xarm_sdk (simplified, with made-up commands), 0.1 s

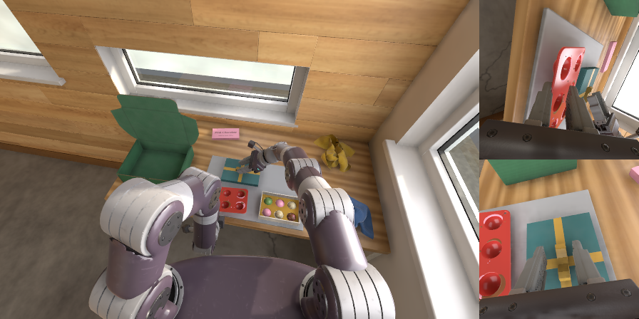R 607 9 63, 11 73 -68, 99 -15 -1, 40. L 396 108 59, 79 -4 -61, 61 -3 79, 24. Base. Camera 18 2 896, 60 2 -80, 3 -100 0
right.set_servo_cartesian([606.9, 9.0, 62.7, -179.4, -47.5, 80.8])
right.set_gripper_position(362)
left.set_servo_cartesian([396.1, 108.2, 58.9, 127.6, -0.1, 87.0])
left.set_gripper_position(215)
base.move(0.0, 0.0, 0.0)

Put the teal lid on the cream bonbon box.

right.set_servo_cartesian([607.2, 8.9, 53.9, -179.8, -47.6, 80.7])
left.set_servo_cartesian([394.6, 108.5, 47.7, 127.7, -0.1, 87.0])
left.set_gripper_position(237)
base.move(-0.1, 0.1, 0.0)
